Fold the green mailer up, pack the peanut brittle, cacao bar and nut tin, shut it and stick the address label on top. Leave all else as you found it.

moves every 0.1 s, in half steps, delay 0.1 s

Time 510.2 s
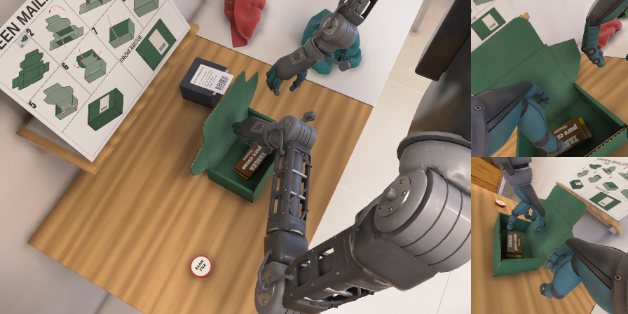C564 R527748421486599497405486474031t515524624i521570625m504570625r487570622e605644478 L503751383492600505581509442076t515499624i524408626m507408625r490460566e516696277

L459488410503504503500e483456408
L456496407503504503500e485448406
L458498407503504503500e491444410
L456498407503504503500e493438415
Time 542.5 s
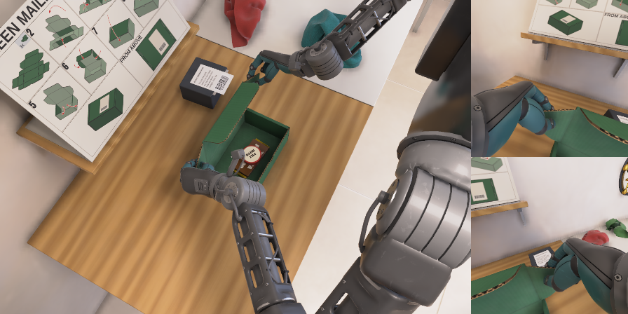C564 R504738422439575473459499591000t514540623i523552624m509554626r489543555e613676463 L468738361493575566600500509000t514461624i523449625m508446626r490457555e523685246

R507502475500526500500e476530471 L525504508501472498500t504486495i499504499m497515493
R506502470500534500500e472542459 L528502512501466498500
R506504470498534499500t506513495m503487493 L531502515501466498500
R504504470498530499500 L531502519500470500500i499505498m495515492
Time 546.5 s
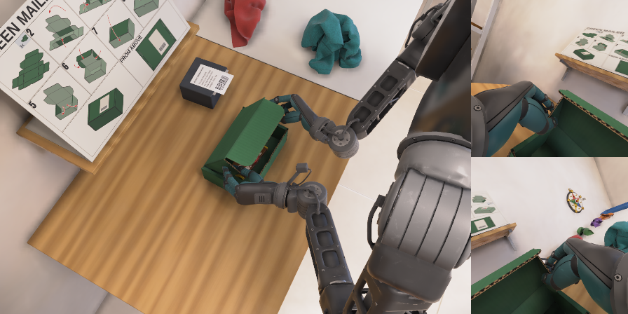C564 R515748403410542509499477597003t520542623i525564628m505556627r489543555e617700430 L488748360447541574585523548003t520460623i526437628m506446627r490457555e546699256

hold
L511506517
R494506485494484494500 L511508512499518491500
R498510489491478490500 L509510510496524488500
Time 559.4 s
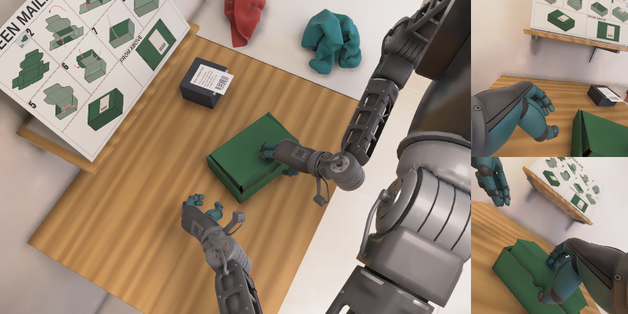C564 R518756367470593521423464553056t515512624i524583625m506583625r490541566e597702421 L474741336520575564595500470028t516474624i524431625m507431625r490460566e512655228

R503526497i500498501
R503522497i500498501m500497500
R503518499
R501514498i500498500m500497500
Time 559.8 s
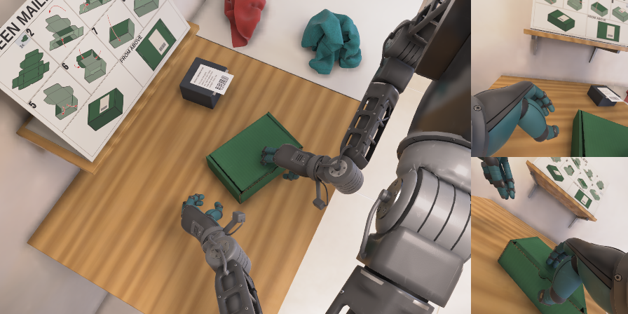C564 R519761367471594520423465553056t515512624i524582626m506583625r490541566e598702420 L474741336520575564595500470028t516474624i524431625m507431625r490460566e512655228

R500510500
R500508500
R500508500i500501499
hold
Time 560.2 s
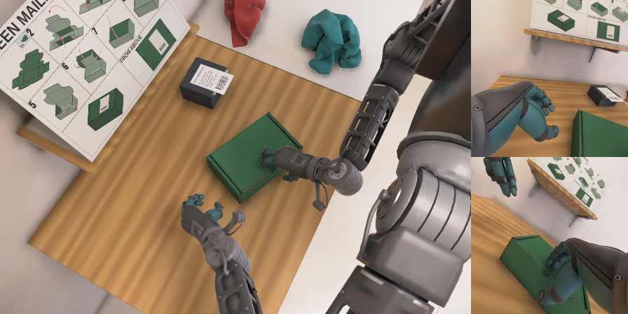C564 R519764367471594520423465553054t515512624i524580626m506582625r490541566e598703419 L474741336520575564595500470028t516474624i524431625m507431625r490460566e512655228

hold
R502474501t500512500i500489500m500487500e495496513
R501442503m500488500e494494523
R494426517500498500500t500504500i500498500m500499500e497490533
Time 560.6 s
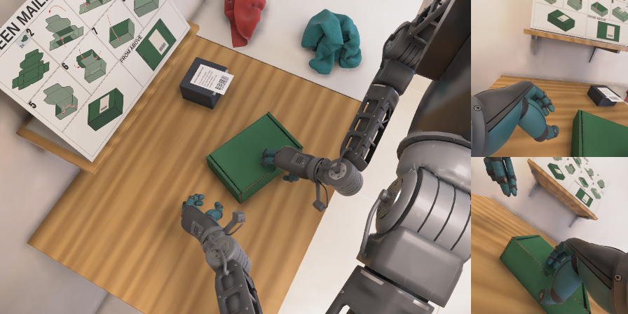C564 R520762366471594520423465553051t515514624i524580625m506579625r490541566e598702419 L474741336520575563595500470028t516474624i524431625m507431625r490460566e512655228

R492432535501498503500t501513498i499494499m500495498r500500498e503486546
R488452566502496505500t500501500i500498500m500498500r500499500e510478565
R483474593504494508500t501514497i499490499m500490498r500500498e515470579
R480486607506492508500t500497501i500500501m500499501r500500501e522462586
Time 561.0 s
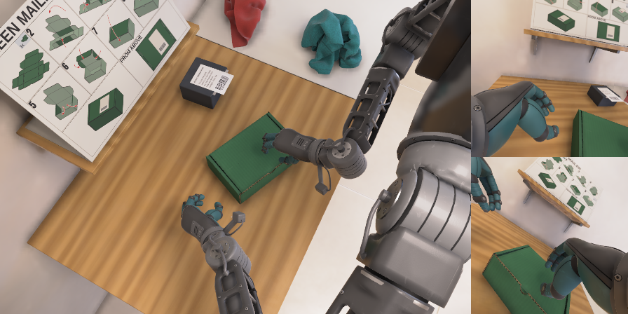C564 R518748374469593520422463551029t515527623i523570625m506570624r490540565e598699429 L474741336520575563595500470028t516474624i524431625m507431625r490460566e512655228

R478488607505492510500m500501501e523458582
R479488605505492510500e525454576
R480490607505492510500e526452572
R480490607506492508500e526450566
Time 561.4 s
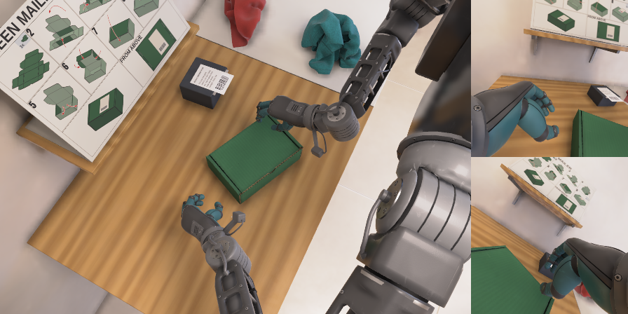C564 R514745397462590522422456545030t515525624i523570626m506569625r490540566e604690447 L474741336520575564595500470028t516474624i524431625m507431625r490460566e512655228

R478490607506492508500e527450558
R478488607505494510500e527450551
R483490600503494510500 L500500500
R489494562502496505500
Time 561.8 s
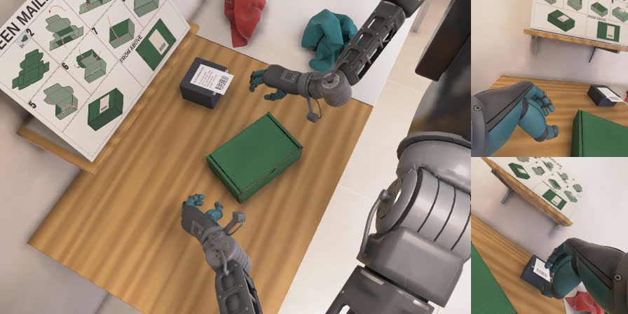C564 R509743420455586523423449539031t515524624i523570626m506570626r490540566e610680460 L474741336520575564595500470028t516474624i524431625m507431625r490460566e512655228

R497498522
hold
hold
R481528506506498515500
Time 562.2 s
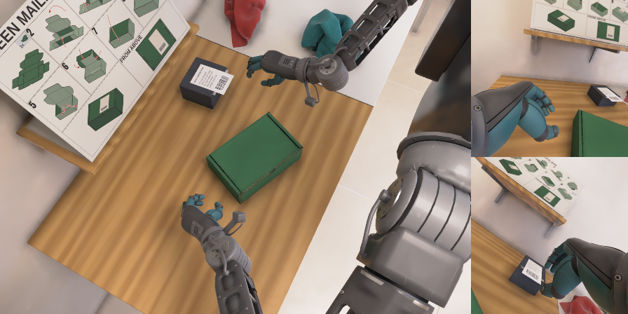C564 R508742428452585523424447537031t515524624i523570626m506570626r490540566e612676463 L474741336520575563595500470028t516474624i524431625m507431625r490460566e512655228

R462558512512498527500
R456570510512498527500e461544453
R456564512509498522500e456538455
R456554517506498515500e459530460
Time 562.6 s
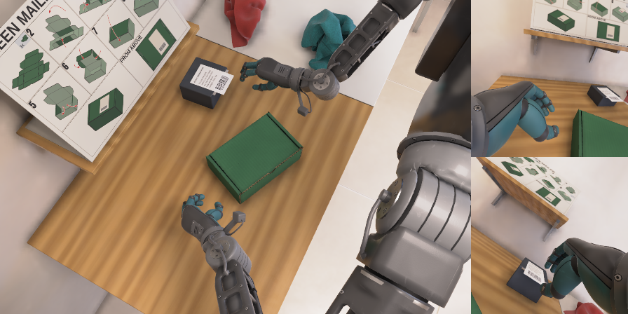C564 R502751430441576528432434532031t515524624i523570626m506570626r490540566e607683457 L474741336520575563595500470028t516474624i524431625m507431625r490460566e512655228

R461544516e464522469
R466528514502500501500e469510479
R468514514
R472506514
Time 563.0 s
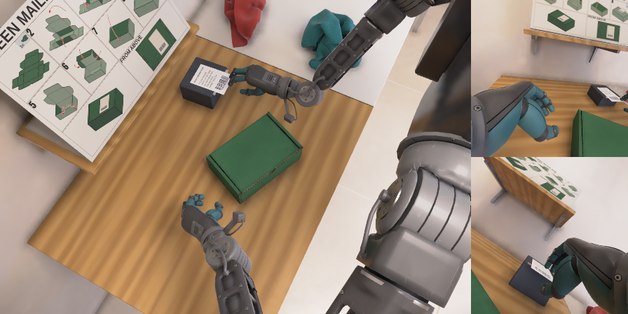C564 R494760434436571529436429530031t515524624i523570626m506570626r490540566e599687450 L474741336520575563595500470028t516474624i524431625m507431625r490460566e512655228

R472502514
R473500512
R473500510
R485500507
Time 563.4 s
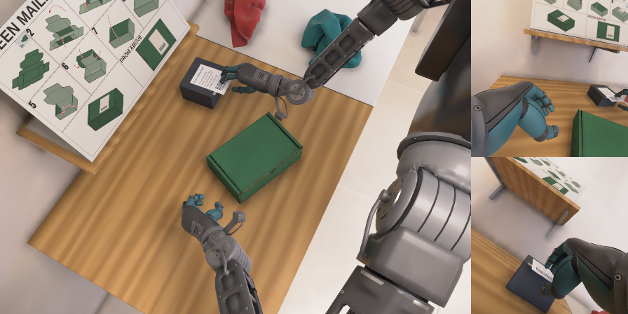C564 R487762437436571530436429529031t515524624i523570626m506570626r490540566e595688448 L474741336520575564595500470028t516474624i524431625m507431625r490460566e512655228

hold
hold
R500500500
Rt500505500i500494500m500494500
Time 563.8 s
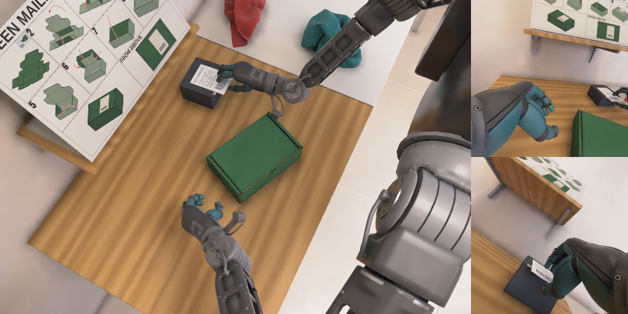C564 R485762438436571530436429530031t515524624i523570626m506570626r490540566e594688448 L474741336520575564595500470028t516474624i524431625m507431625r490460566e512655228

hold
Rt500505500i500493500m500494500
Rt500504500i500493500m500494500
Rt500504500i500493500m500494500
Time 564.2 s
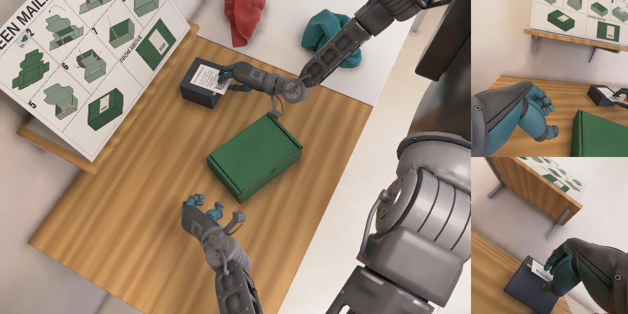C564 R485762438436571530436429530020t515529624i523563626m506564626r490540566e594688448 L474741336520575564595500470028t516474624i524431625m507431625r490460566e512655228

Rt499504500i500493500m500494500
Rt499504500i500493499m500494499
Rt500504500i500493499m500494499
Rt500505500i500494500m500495500
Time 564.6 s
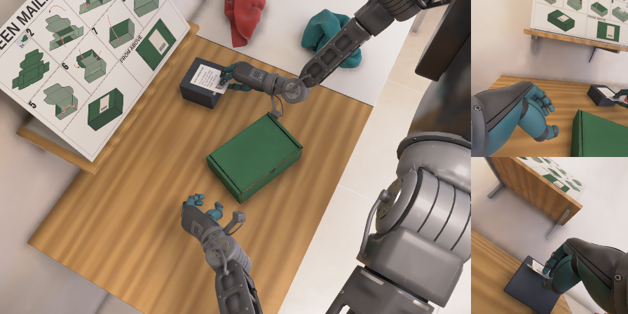C564 R485762438436571530436429529007t515533624i523555626m506556625r490540566e594688448 L474741336520575564595500470028t516474624i524431625m507431625r490460566e512655228

Rt500505500i500498500m500496500
Rt500506499i500500499m500501500
Rt501508497i499496498m500498498
Rt501509497i499494498m500496498r500500498
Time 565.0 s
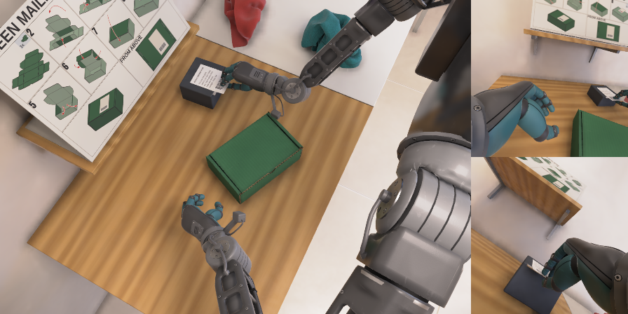C564 R485762438436571530436429530004t515535625i524554626m506554626r490540566e594688448 L474741336520575564595500470028t516474624i524431625m507431625r490460566e512655228

Rt501508497i498492498m500494497r500500497
Rt501508498
Rt501510497m499494497r500500497
Rt501511497r500500497
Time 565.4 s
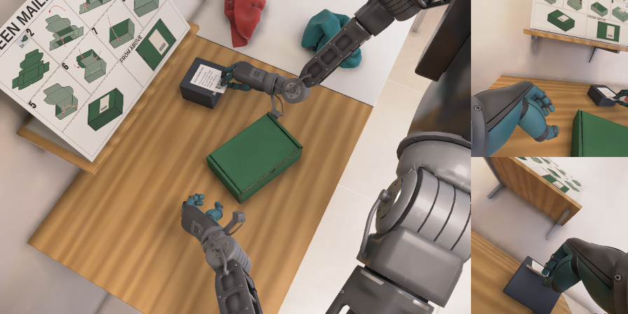C564 R485761438436570530436429529001t515536624i524552626m507553625r490540563e594688448 L474741336520575564595500470028t516474624i524431625m507431625r490460566e512655228

Rt501512496i499493497
R503496499t502513496i498492497m500494498r500501497
R505486498t502514495m500493497
R508478496t502513495i497491496r500501498
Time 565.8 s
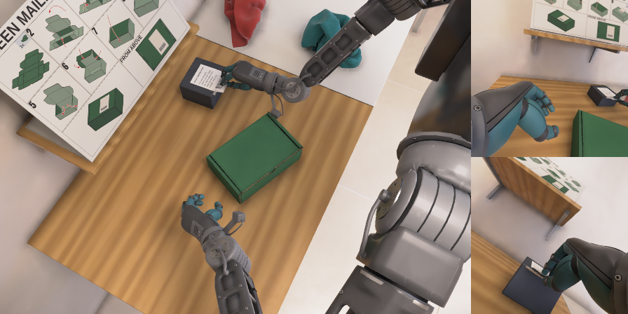C564 R485760438435570530436429530000t515539624i524552626m506552625r490541559e594687448 L474741336520575564595500470028t516474624i524431625m507431625r490460566e512655228

R513474494t501514495i497489496m499492496r500501498
R513466494
R512462496
R512458496r500501499e515482524
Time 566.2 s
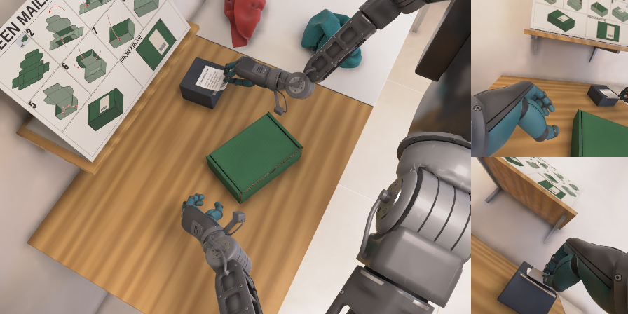C564 R487754437436571530436429529000t515539623i523550625m506551624r490542557e597686452 L474741336520575564595500470028t516474624i524431625m507431625r490460566e512655228

R515456494e515480524
R520450492e521480526
R525444488e525482525
R531442477500504500500e525484519
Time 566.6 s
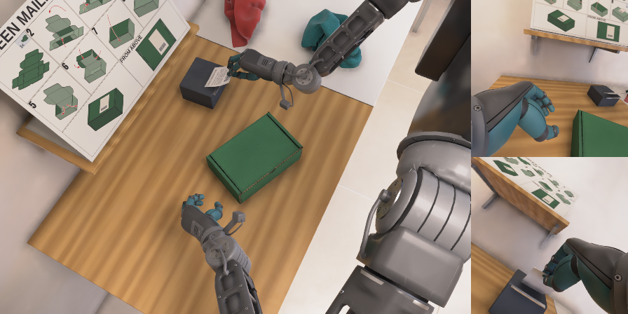C564 R490745435436571530436429529000t515539624i522549625m506551624r490543556e602682457 L474741336520575564595500470028t516474624i524431625m507431625r490460566e512655228

R533444465500506500500
R529458440498512499500
R523474419498520499500
R518486403498524499500
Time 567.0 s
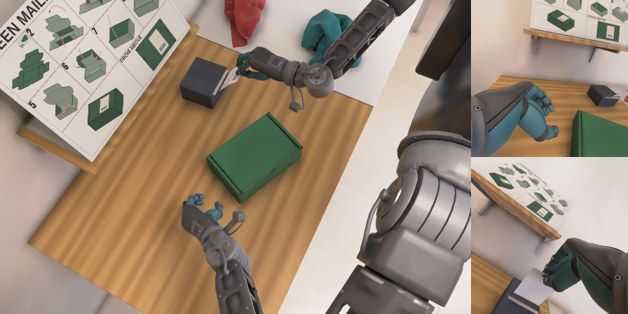C564 R497733426438571534437430534000t515539624i522549625m506551624r490543556e606681458 L474741336520575564595500470028t516474624i524431625m507431625r490460566e512655228

R517490402500526500500e464554426
R518490405500526500500e460552419
R516490404500526500500e463548411
R517492402498524499500e466544402
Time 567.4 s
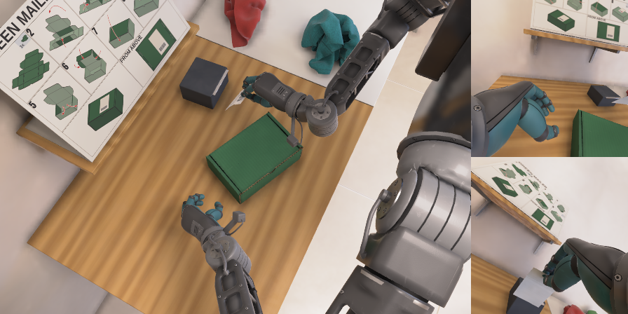C564 R501731405446572544445430546000t515539624i522549625m506551624r490543556e599692443 L474741336520575564595500470028t516474624i524431625m507431625r490460566e512655228

R517492402498524499500e479542389
R517490402499526497500e500544371
R516492408499524497500e514538365
R511496444500514500500e515520412
